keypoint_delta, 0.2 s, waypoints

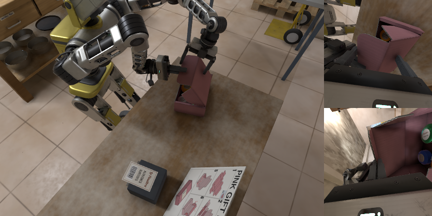R 81 658 649, 96 -6 -26, 5 100 -1, 2. L 128 672 690, -35 93 -12, 92 31 -26, 108. Base. Camera 846, -2 82 57, 100 2 0

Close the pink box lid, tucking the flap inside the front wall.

R496501500499482501501514501 L501501501494500502503502499 B500500500
